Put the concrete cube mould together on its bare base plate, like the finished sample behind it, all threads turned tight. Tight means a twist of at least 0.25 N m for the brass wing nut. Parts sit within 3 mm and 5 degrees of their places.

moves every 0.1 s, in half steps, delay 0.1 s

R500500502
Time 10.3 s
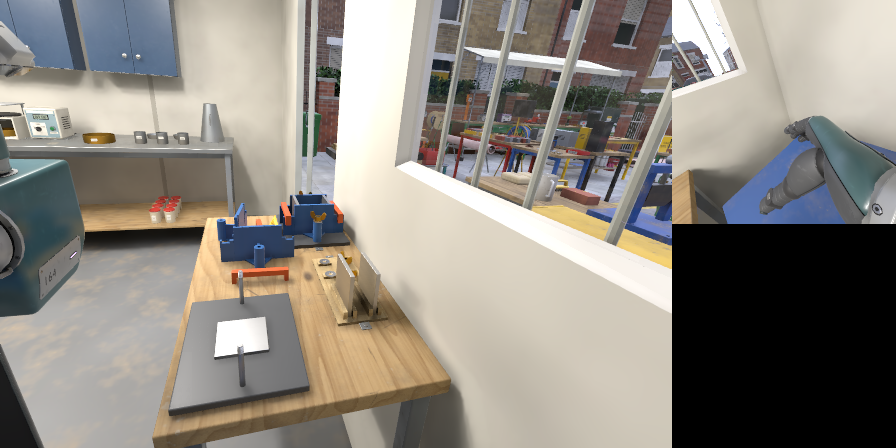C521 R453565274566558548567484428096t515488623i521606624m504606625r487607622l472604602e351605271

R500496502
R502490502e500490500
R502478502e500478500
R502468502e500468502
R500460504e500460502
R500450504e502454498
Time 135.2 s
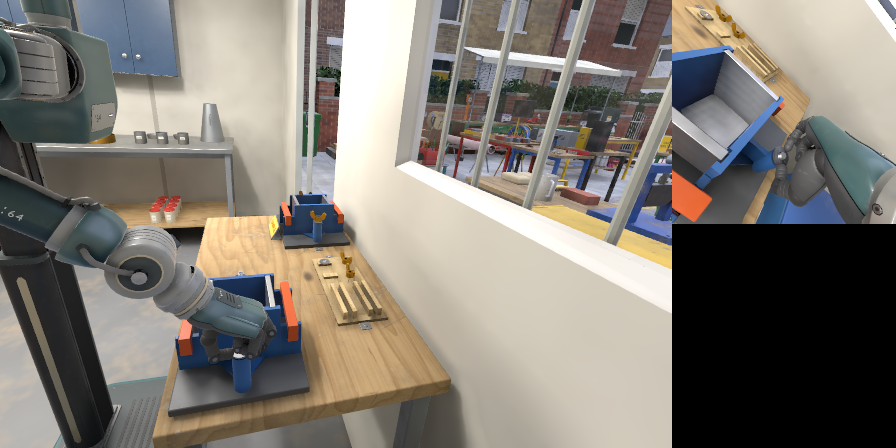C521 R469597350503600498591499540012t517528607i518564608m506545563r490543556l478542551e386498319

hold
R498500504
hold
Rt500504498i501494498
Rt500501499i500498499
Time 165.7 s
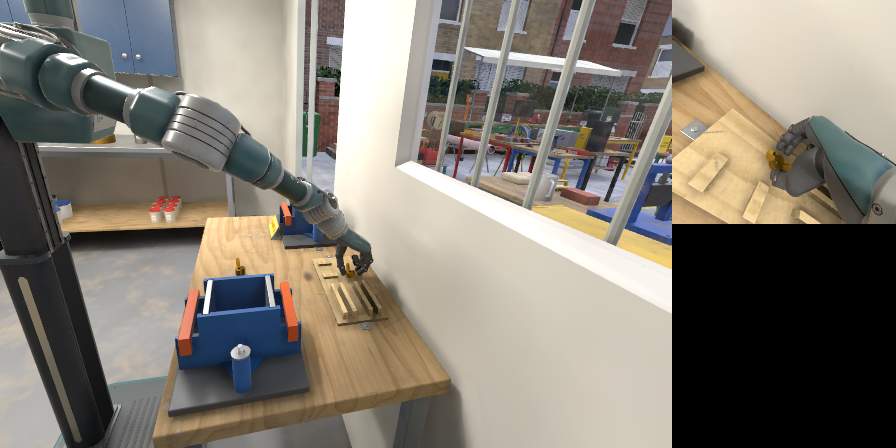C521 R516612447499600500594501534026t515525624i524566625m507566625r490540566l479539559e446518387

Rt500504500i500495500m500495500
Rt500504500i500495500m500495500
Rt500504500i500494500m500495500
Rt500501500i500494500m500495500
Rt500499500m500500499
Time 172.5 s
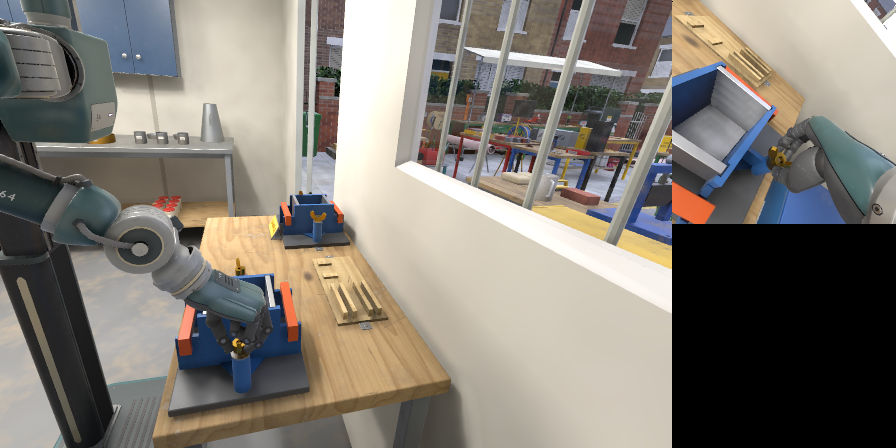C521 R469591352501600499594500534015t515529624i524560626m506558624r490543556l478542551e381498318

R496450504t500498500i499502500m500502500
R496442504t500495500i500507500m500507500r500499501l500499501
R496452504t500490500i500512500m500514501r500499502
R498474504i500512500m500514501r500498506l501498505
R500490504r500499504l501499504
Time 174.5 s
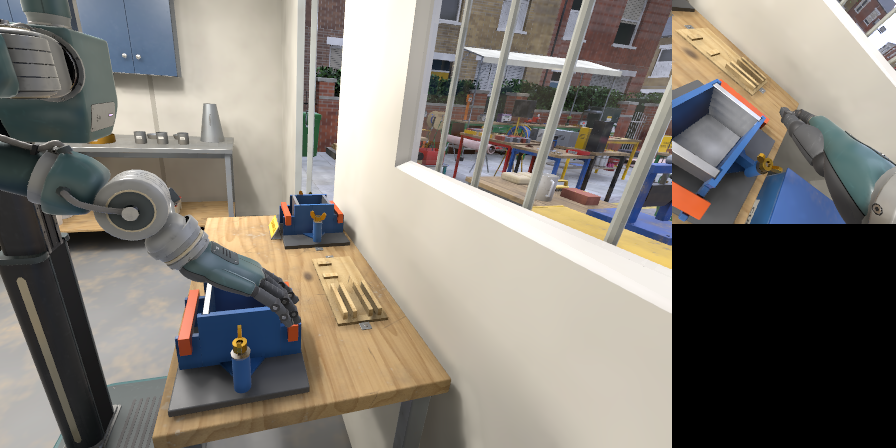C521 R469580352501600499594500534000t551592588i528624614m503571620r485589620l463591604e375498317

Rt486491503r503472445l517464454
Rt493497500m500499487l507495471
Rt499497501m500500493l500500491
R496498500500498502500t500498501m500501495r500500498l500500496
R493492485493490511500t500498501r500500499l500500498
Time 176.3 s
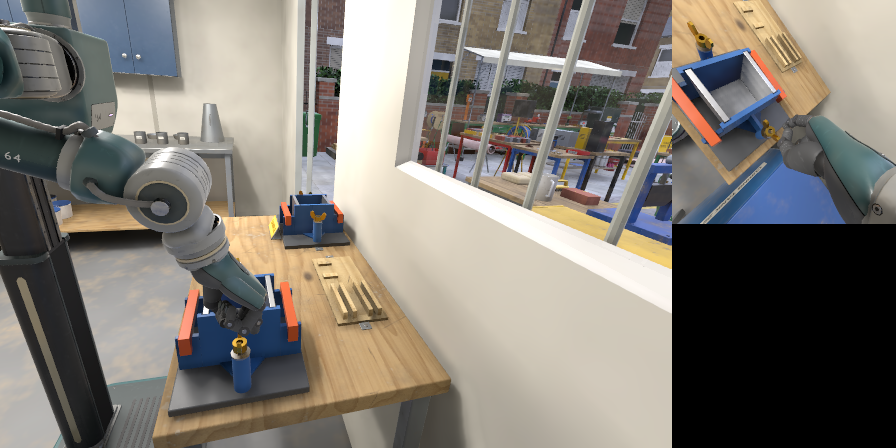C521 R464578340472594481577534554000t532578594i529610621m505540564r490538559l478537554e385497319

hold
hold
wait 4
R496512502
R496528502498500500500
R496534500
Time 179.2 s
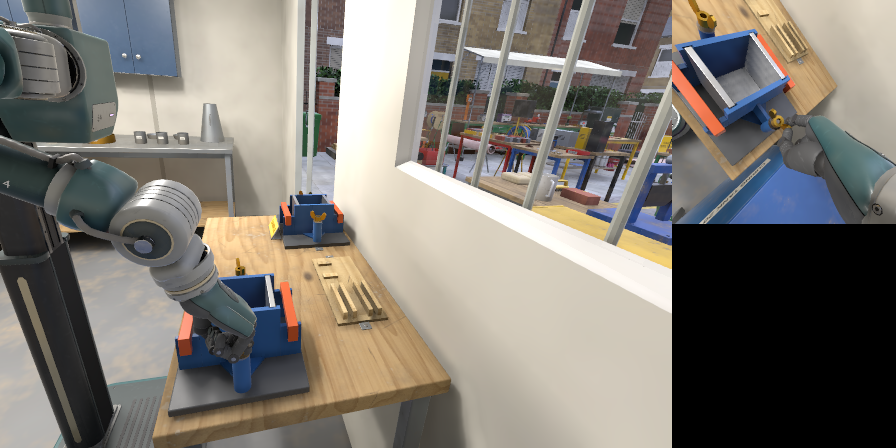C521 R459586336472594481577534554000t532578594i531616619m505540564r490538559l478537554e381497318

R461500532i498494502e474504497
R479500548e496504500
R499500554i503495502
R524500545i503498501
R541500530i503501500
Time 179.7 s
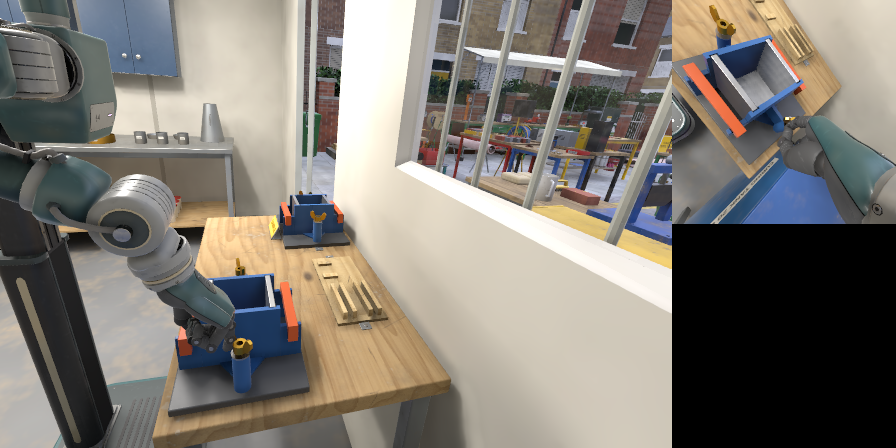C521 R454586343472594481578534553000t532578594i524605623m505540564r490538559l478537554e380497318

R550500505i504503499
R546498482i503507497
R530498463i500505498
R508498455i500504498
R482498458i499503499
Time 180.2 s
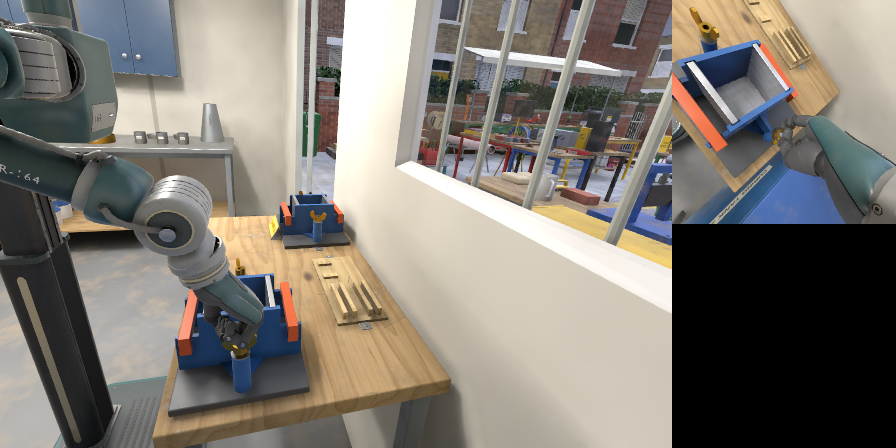C521 R463587341472594481576534555000t532578594i533609621m505540564r490538559l478537554e387497320

R463498468i498501500
R453498489i497497502
R453498511i496494503
R463500533
R477500548i501495502
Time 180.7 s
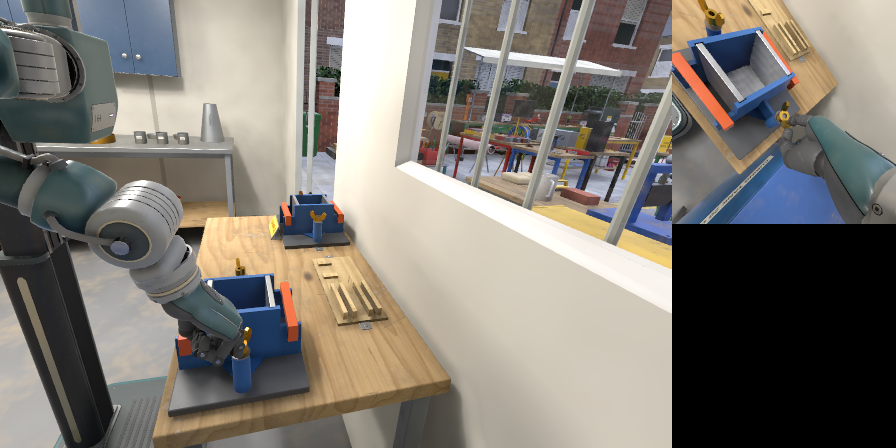C521 R455587337473594481578533553000t532578594i524614619m505540564r490538559l478537554e378497318

R501500552i502496502
R524500547
R542500526i503502500
R550498505i504506498
R544498480i503508497
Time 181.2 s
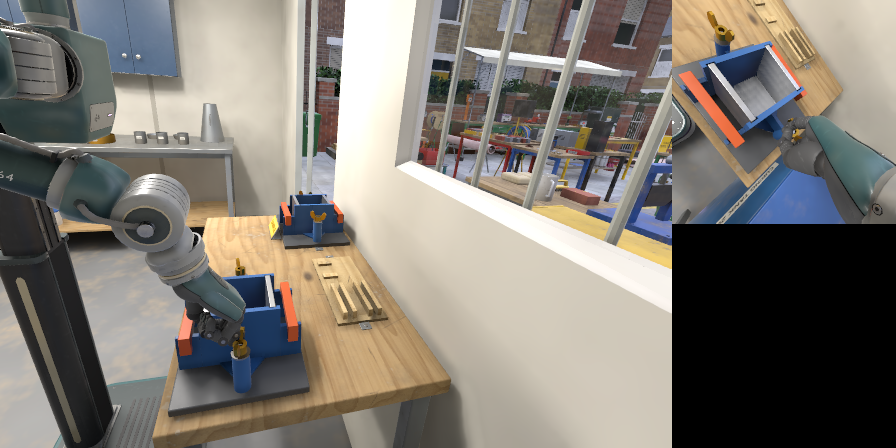C521 R458587345472594481577534554000t532578594i529603624m505540564r490538559l478537554e386497319

R530498463i500508497
R504500454
R482498458
R460498474
R451498491i497497501
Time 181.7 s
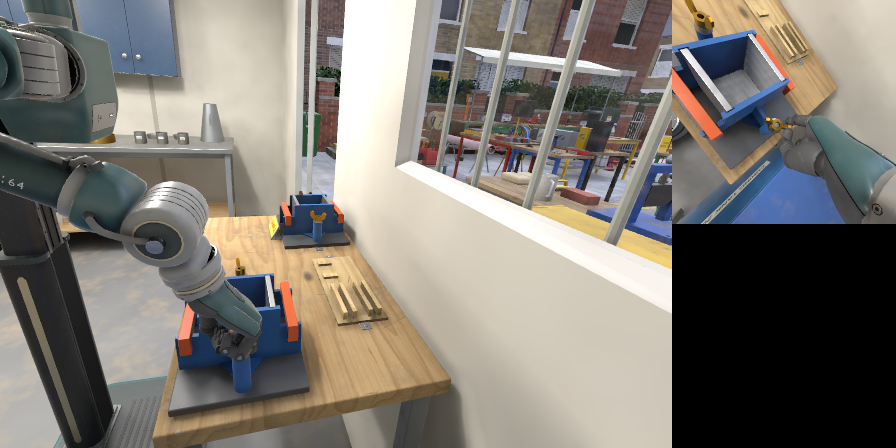C521 R461587337472594481577534554000t532578594i532615619m505540564r490538559l478537554e384497319

R452500513i497495502e464502495
R462500535i499495502e476504498
R481500550i501495502
R501500554i503496502
R526500543
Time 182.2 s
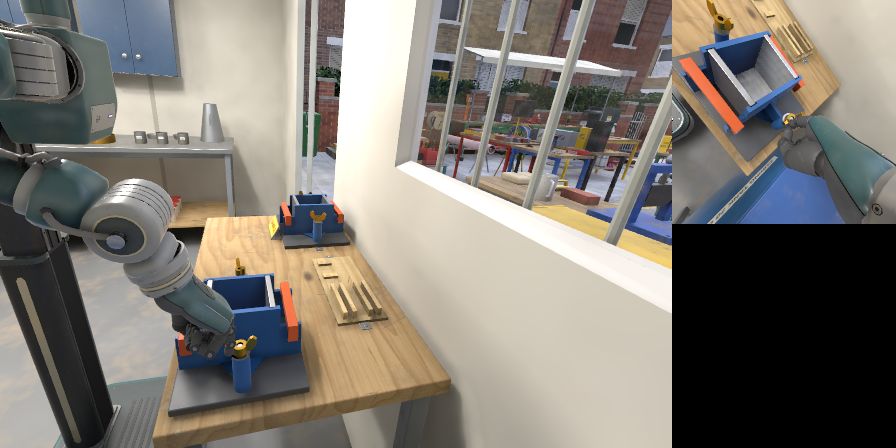C521 R454587341472594481578534553000t532578594i524607622m505540564r490538559l478537554e379497318

R543500528i504503499
R548500503i505507498
R544500480i502510497
R526498462i500508497
R504498456i499504498
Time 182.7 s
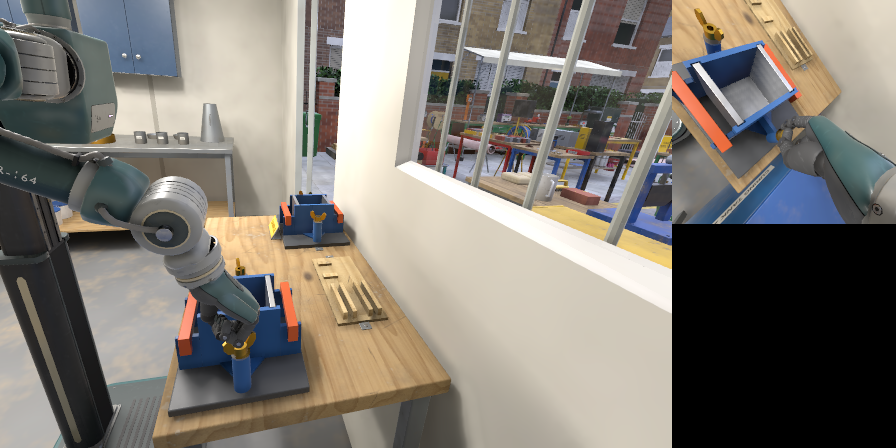C521 R463587343472594481576534555000t532578594i532609622m505540564r490538559l478537554e388498320

R484498460i499503499
R471498471i498499500
R466498483i497498501
R465498493i496494502
R466498503i496492504
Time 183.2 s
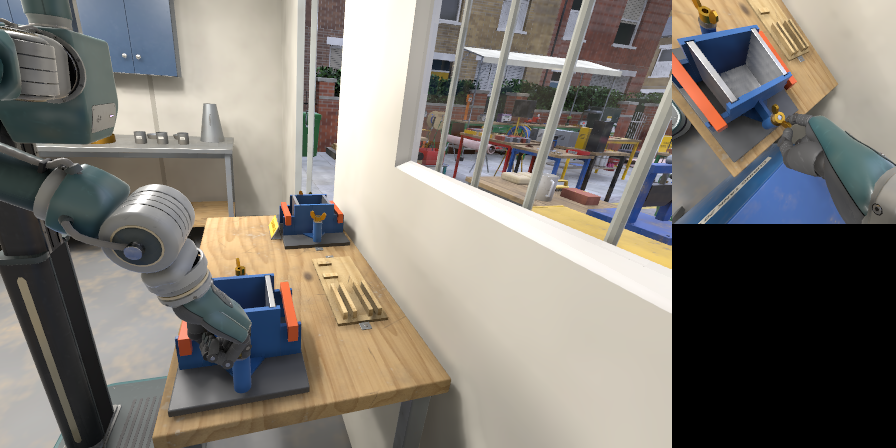C521 R459587335472594481577534554000t532578594i531619617m505540564r490538559l478537554e382497318

R465500509i497489505
R466500515i500486506
R468500519i500484507
R474500516
R477500512i506485507
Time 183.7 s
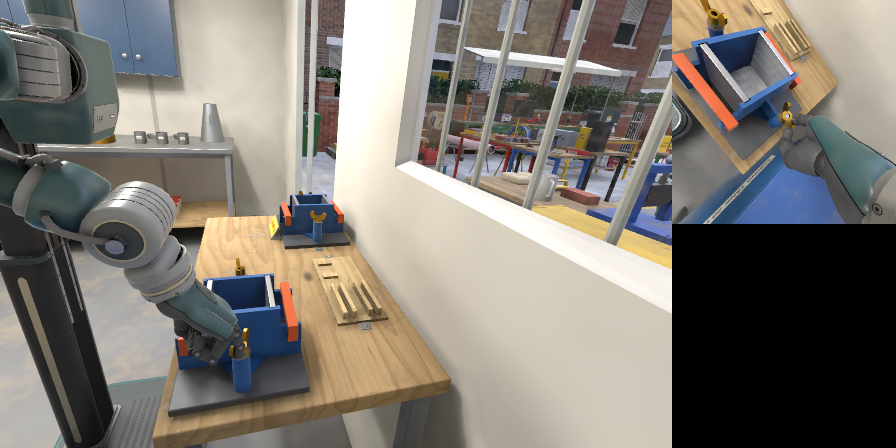C521 R455587337473594481579533552000t532578594i519621616m505540564r490538559l478537554e378496317

Ri508483508
Ri510481508
R481502506i511479509
R479502512i512477509
R476502518i512476509
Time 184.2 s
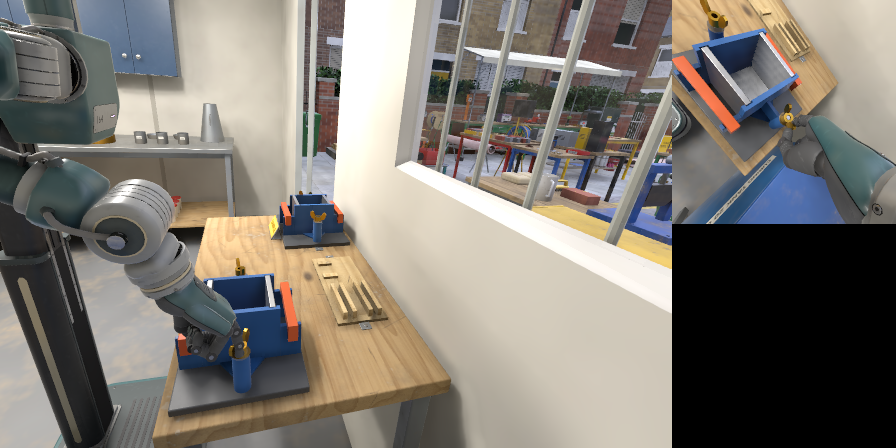C521 R455587338473594481579533551000t532578594i518619616m505540564r490538559l478537554e377496317

R476502524i513475509
R475504528i514474509
R475504526i516473508
Ri518473508
Ri520472508
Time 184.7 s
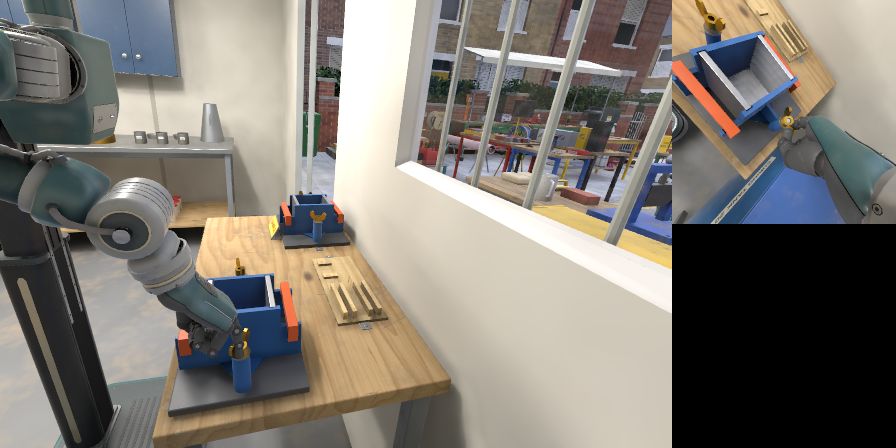C521 R455587340474595481581532549000t532578594i515615618m505540564r490538559l478537554e377496317

Ri521472508
Ri522471507
R474504518i522470507
R474504522i521469507
R475504526i521469507
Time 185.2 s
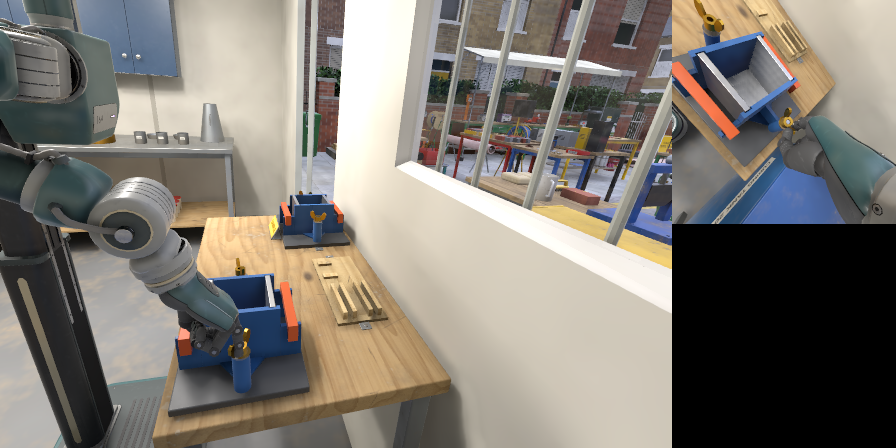C521 R455587340474595481581532549000t532578594i514612620m505540564r490538559l478537554e377496317

R477504530
R477504530i522470506
hold
R476504524
Ri525474505
hold
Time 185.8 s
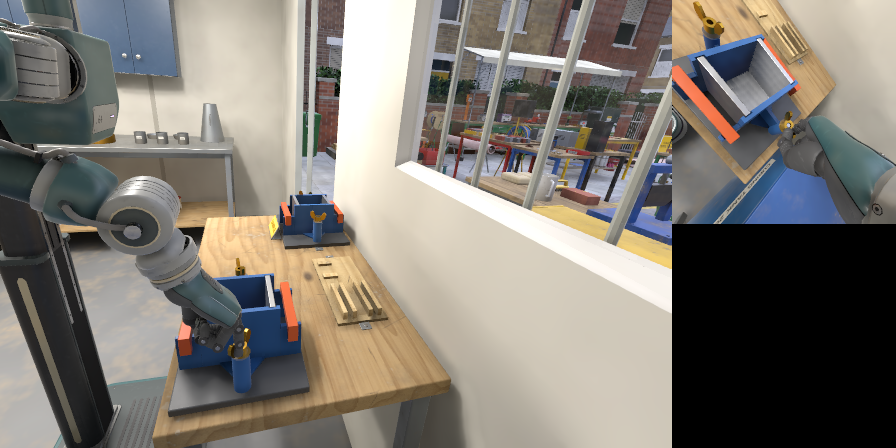C521 R456587342474595481581532549000t532578594i510607621m505540564r490538559l478537554e378496318

Ri526475505
R476504524i526476505
R477504526
R479504526i526477505
R481504528i527478505
hold
R477504526
Ri526480504
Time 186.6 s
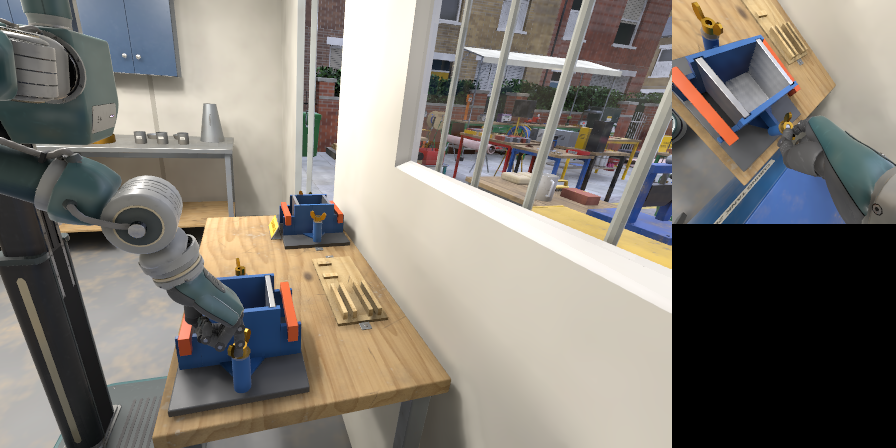C521 R457587342474595481581532549000t532578594i510605622m505540564r490538559l478537554e379496318

hold
R477504526i527481504
R479504528
R483504530i527482503
R485504531i527483503
R485504533i528486503
Ri527487502
Ri528490502
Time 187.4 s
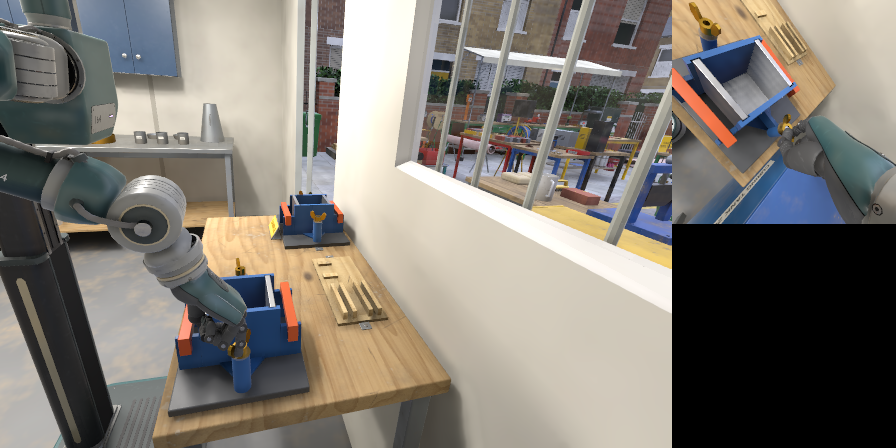C521 R457587343474595480581532549000t532578594i511601623m505540564r490538559l478537554e380496318

Ri528491501
Ri528491502
R483504530i529492502
R491504533i529494502
R497504534
R501504534i530496501
R503504532i530501499
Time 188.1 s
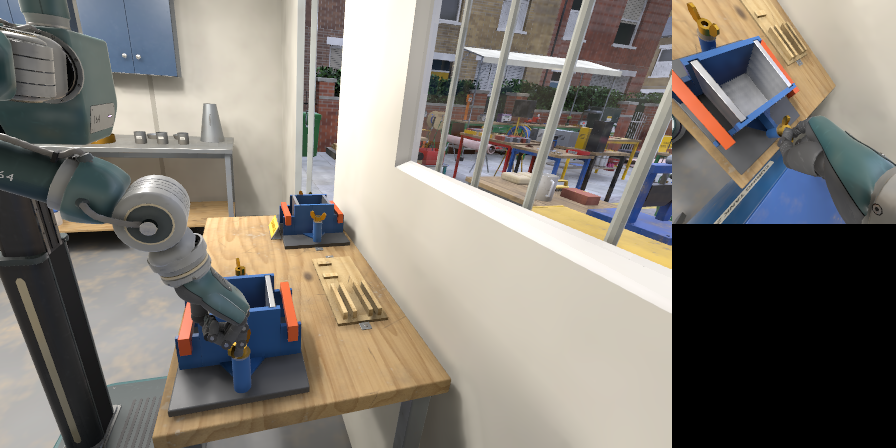C521 R459587343474594480581533549000t532578594i511596624m505540564r490538559l478537554e382497318

Ri530504499
Ri530508498
Ri530510497
Ri535514495
R495504528i534515495
R503502526i533512496
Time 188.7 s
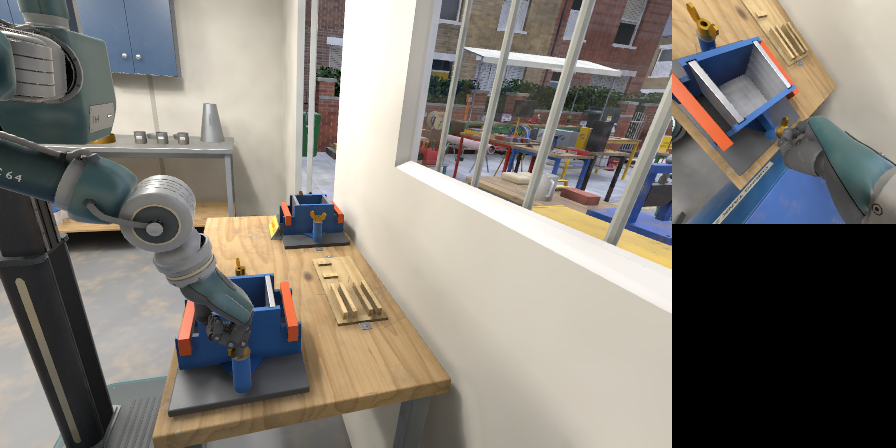C521 R459587343473594480580533550000t532578594i512594624m505540564r490538559l478537554e384497319

R514504525i535518493
R520504522i535520492
R518504520i534525491
Ri529525491
R505504531i527531487
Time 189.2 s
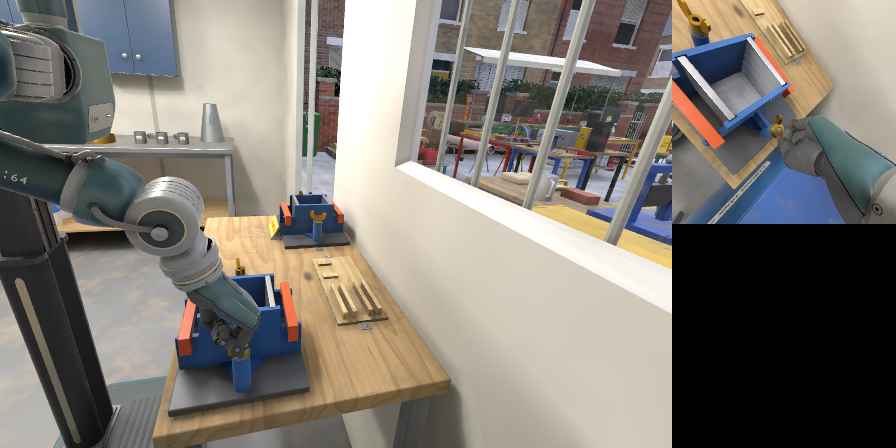C521 R463587341473594480580534550000t532578594i526590626m505540564r490538559l478537554e386497319

Ri527533484
Ri526535483
R500504536i526536481
R505504531i525536481
R510504525i525537479
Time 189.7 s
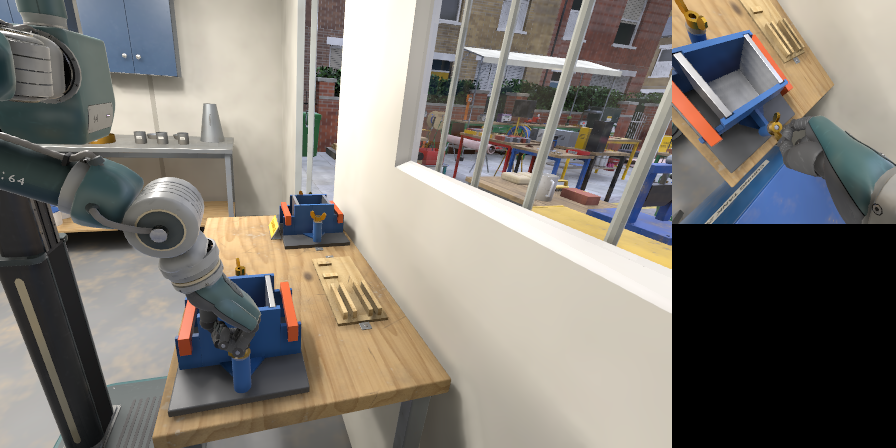C521 R463587340473594480580534550000t532578594i529593626m505540564r490538559l478537554e387497319

R512504517i524537478
R511504515i524537477
Ri520525479
Ri485493508
Ri477485514
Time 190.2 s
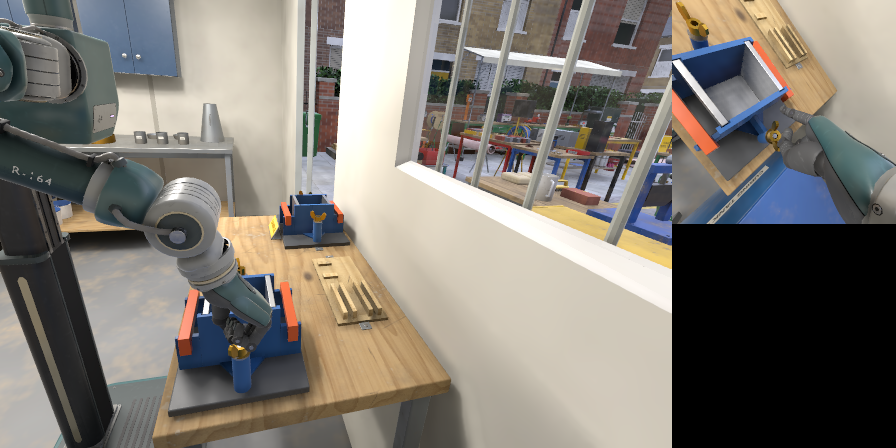C521 R466587343472594480577534554000t532578594i551627608m505540564r490538559l478537554e390498321

R496500496i479486512
Ri491492504
Ri496496501
Ri498496501
Ri500503498
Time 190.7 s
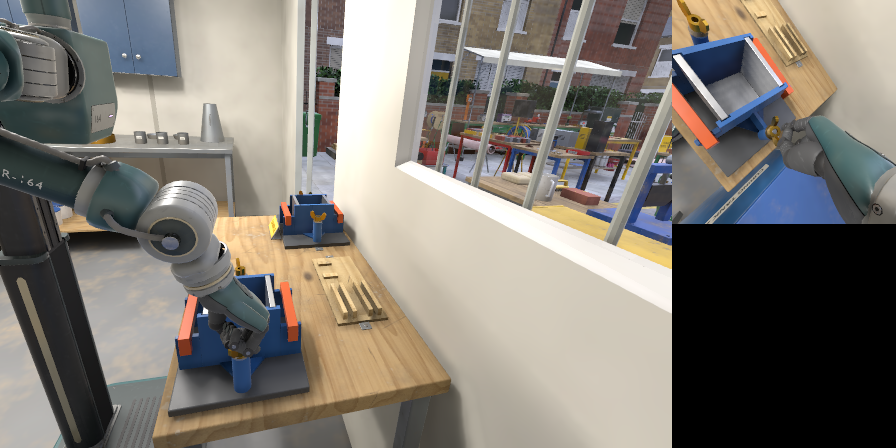C521 R465587341472594481577534554000t532578594i528605625m505540564r490538559l478537554e389498320

Ri501504498
hold
R498498504i501505497
hold
hold
R491498489
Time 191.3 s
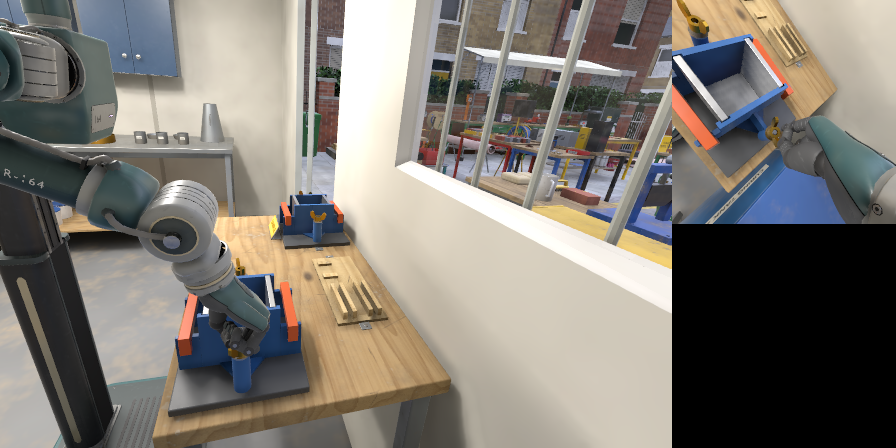C521 R465587341472594481577534554000t532578594i529606624m505540564r490538559l478537554e389498320

R482496478
R476496474
R474498477
R473500485
R473498491
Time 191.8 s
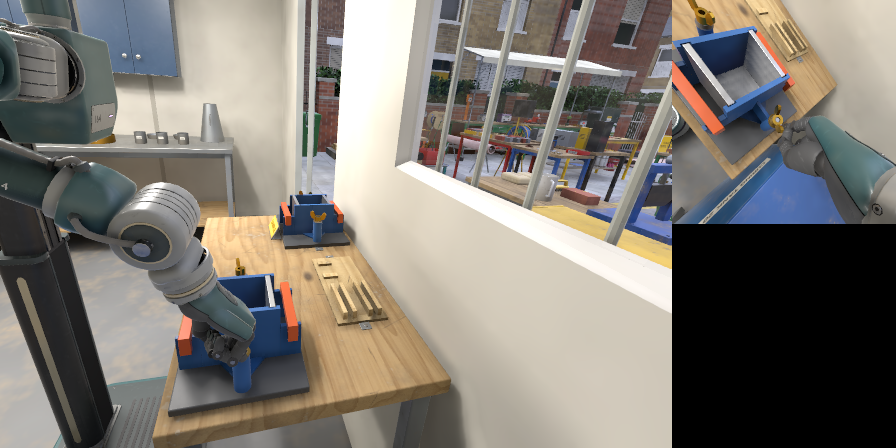C521 R460587336472594481577534554000t532578594i529606624m505540564r490538559l478537554e384497319

R472498497i500503498
R470500501i501502498
R469500507i502501498
R469500509i503498498
R473500511i504498499
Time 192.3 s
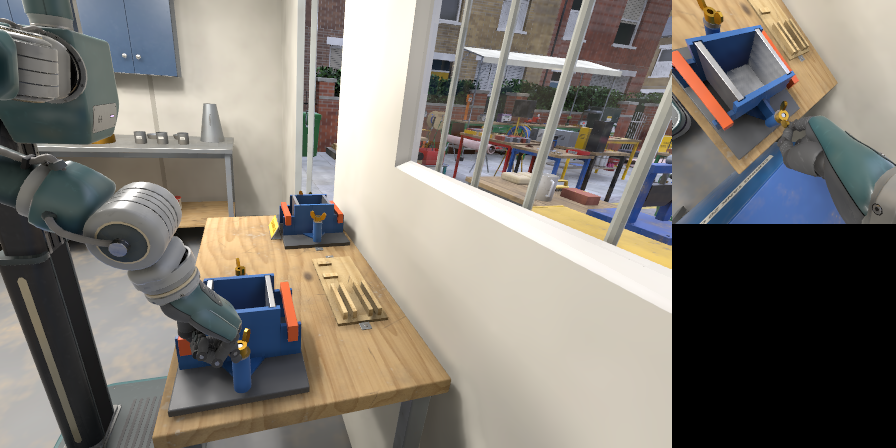C521 R456587335473594481578533553000t532578594i522615620m505540564r490538559l478537554e379496318

R477500514i507491500
Ri507495500
Ri508493501
Ri510494501
Ri514490504
R489498511i515489505
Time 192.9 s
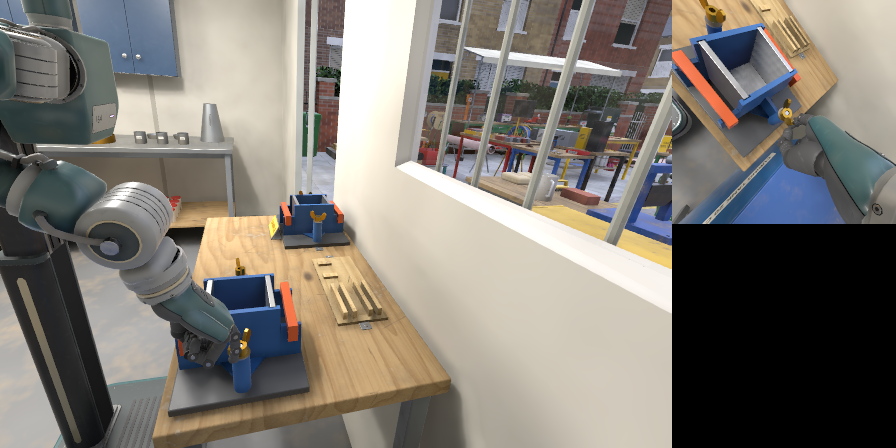C521 R455587335472594481579534551000t532578594i520616616m505540564r490538559l478537554e378495317

R497498506i515488506
R508498503i515487505
R514496503
R518490506i511489503
R515474508i509493502
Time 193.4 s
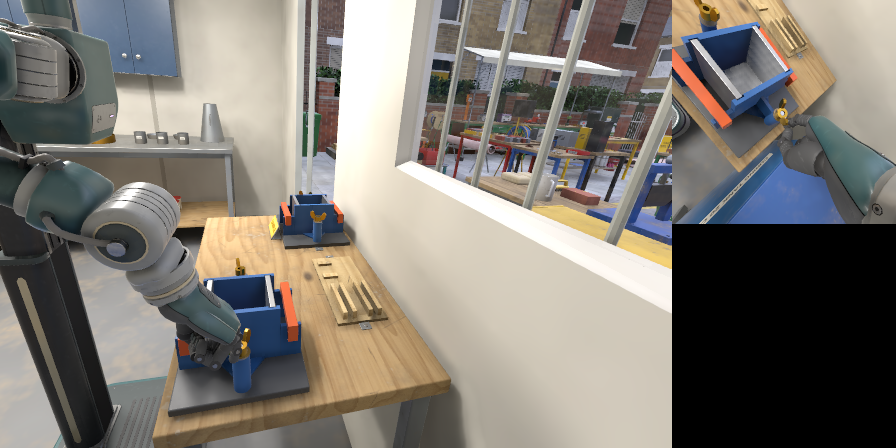C521 R458587334472594481579534552000t532578594i530608621m505540564r490538559l478537554e381496318

R511456509i507493502
R503446508i504495502
R499446506i501495502
R500456502i495504500
R500470500i492508498
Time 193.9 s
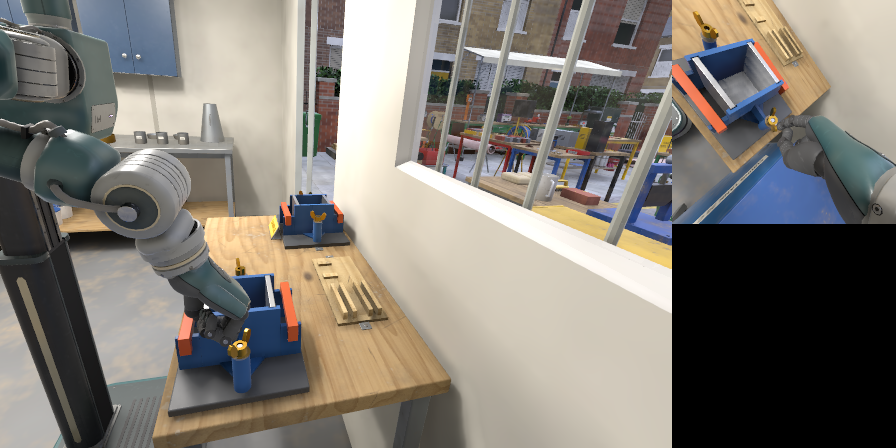C521 R460576335472594480577534554000t532578594i537601624m505540564r490538559l478537554e380496318

R500484502
Ri496504499
hold
Ri499501500
R495500508
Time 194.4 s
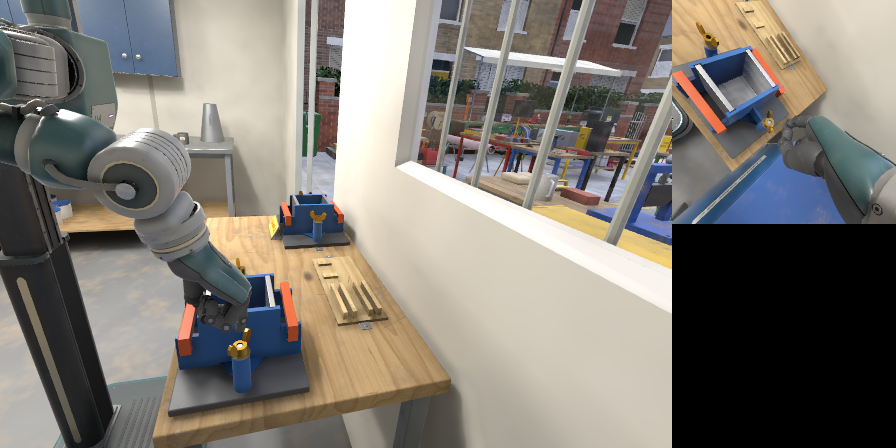C521 R461573335472594480577534554000t532578594i529610622m505540564r490538559l478537554e380495318

R491500533
R485502567
R478504600
R474504622
R473504632
